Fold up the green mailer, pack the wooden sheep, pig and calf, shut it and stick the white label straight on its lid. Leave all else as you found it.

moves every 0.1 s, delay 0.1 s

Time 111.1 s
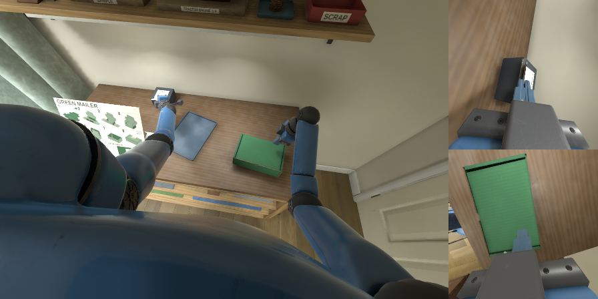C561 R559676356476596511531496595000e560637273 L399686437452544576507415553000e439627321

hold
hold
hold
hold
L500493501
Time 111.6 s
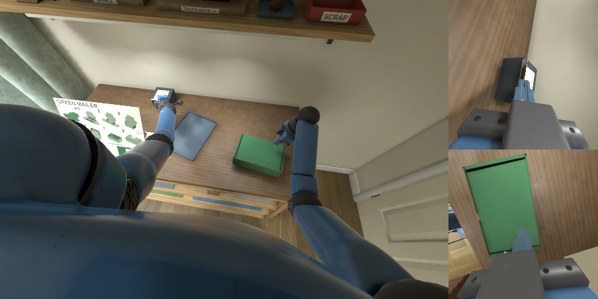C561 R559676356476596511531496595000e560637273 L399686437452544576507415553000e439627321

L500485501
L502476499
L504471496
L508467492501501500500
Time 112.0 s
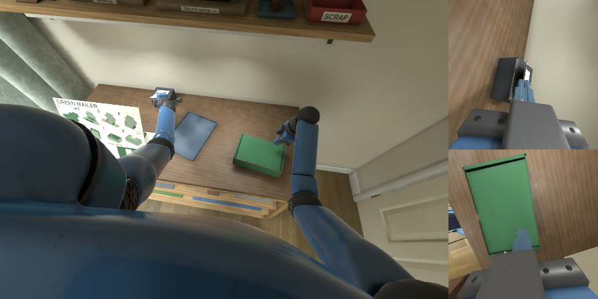C561 R559676356476596511531497595000e560637272 L399680437452544576507415553000e440630317

L513468489
L523478484500501500500
L533488480500502500500
L538495477501502500500
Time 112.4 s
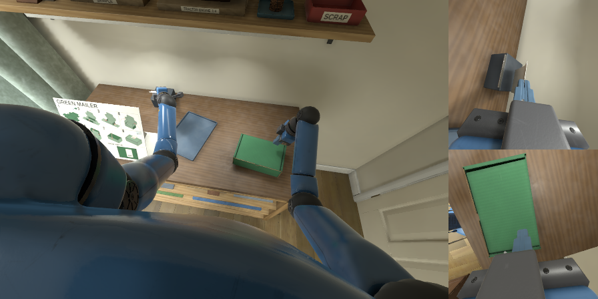C561 R559676356476596511531497595000e560637272 L407667431454544577508415552000e445639305

L540499476501502500500
L540500476501502500500
L539500475
L539500475501502500500
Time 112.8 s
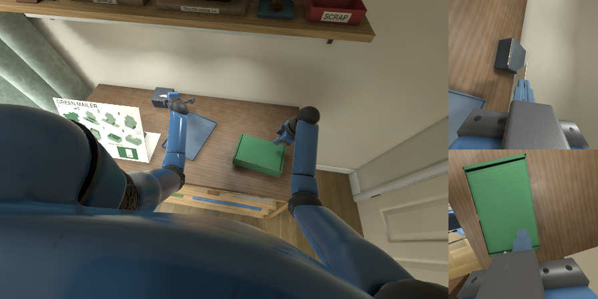C561 R559676356476596511531497595000e560637272 L423666422456543579509415551000e450644296

L539500475501502500500
L539501474501502500500
L539502473501502500500
L538502472501502500500
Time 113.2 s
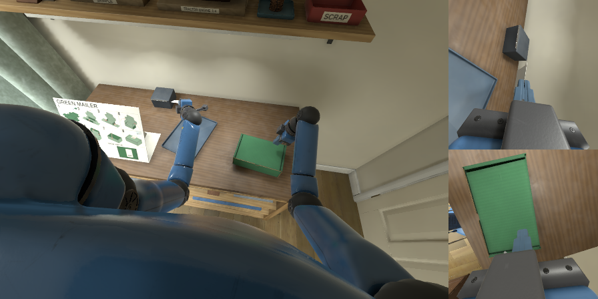C561 R559676356476596511531497595000e560637272 L442667409459542581511414550000e454649281

L537501472
L536501471501502500500
L536501471
L536502471501502499500
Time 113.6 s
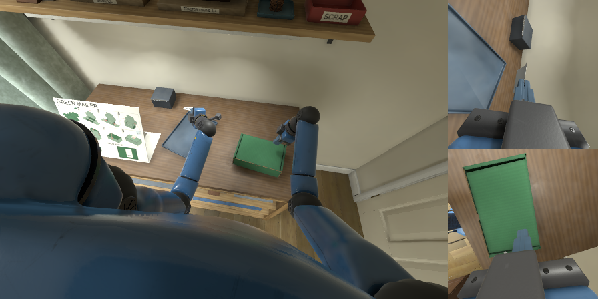C561 R559676356476596511531497595000e560637272 L459667396461540583512413548000e455651272

L536502471
L536502471500502500500
L537502471500502500500
L537502471501502500500
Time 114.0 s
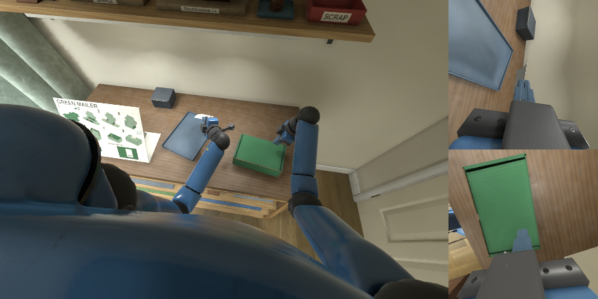C561 R559676356476596511531497595000e560637272 L473668385463540584512413547000e455651267

L537502471
L536502471500502500500
L536502471500502500500
L536502472
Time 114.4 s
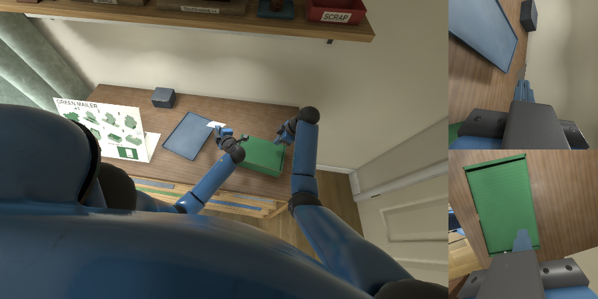C561 R559676356476596511531497595000e560637272 L489669372465539585514412546000e455652264

L535502473500502499500
L527502479
L518501486500501500500
L509500494
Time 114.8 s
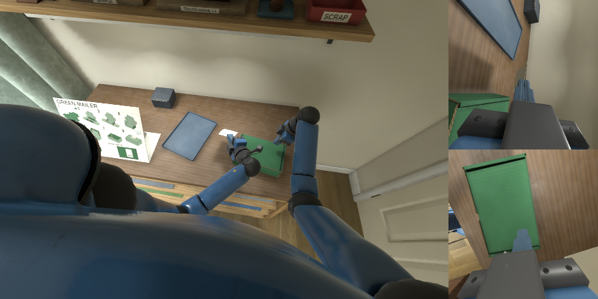C561 R559676356476596511531497595000e560637272 L503670361468539586514412545000e457651264

L502500499500500500500
hold
hold
L500500500 B500499500
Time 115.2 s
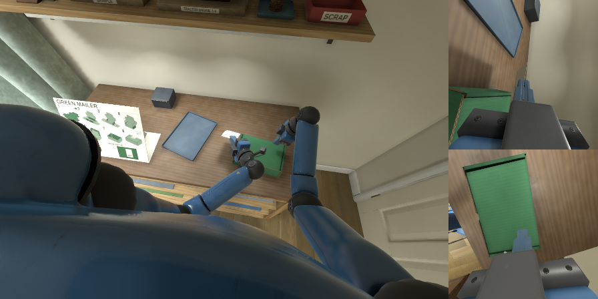C561 R559676356476596511531497595000e560637272 L506670359468539586514412545000e458651264

B500493500
B499483500
B499471500
B498461500
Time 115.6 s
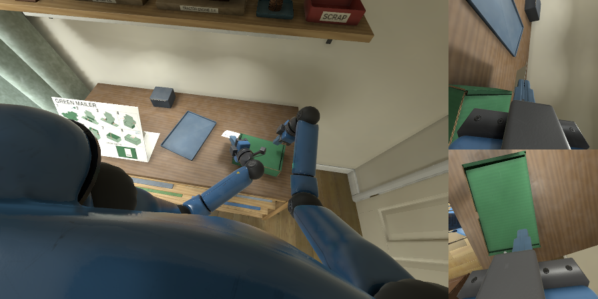C561 R560676355477597511531497595000e564637271 L507670359468539586514412545000e462651263

B498453500
B497449499
B498448499
B498451500
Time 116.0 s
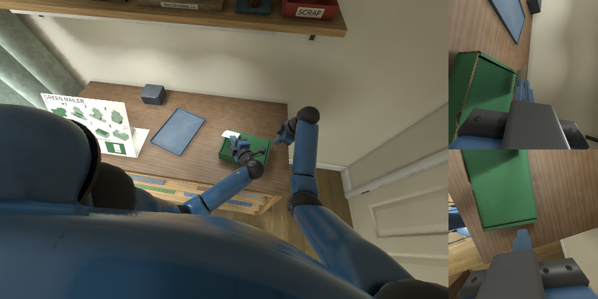C561 R559676356476596511531497595000e562637271 L505670359468539587515412545000e460651264

B498457501
B498466500
B499476500
B499487500
